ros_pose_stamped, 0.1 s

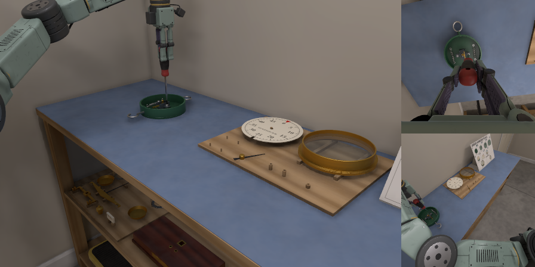R 820 195 209, 0 0 -100, -11 -99 0, 31. Base. Camera 201 -767 444, 56 71 -42, 77 -63 -3
pose: {position: {x: 0.8200, y: 0.1946, z: 0.2090}, orientation: {x: -0.998, y: 0.055, z: 0.000, w: 0.001}}
gripper: {position: 0.0312}
base: {forward: 0.0000, left: 0.0000, turn_left: 0.000}

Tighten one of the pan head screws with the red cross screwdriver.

pose: {position: {x: 0.8197, y: 0.1956, z: 0.2089}, orientation: {x: -0.980, y: -0.201, z: 0.001, w: 0.001}}
gripper: {position: 0.0219}
base: {forward: 0.0000, left: -0.0001, turn_left: 0.000}
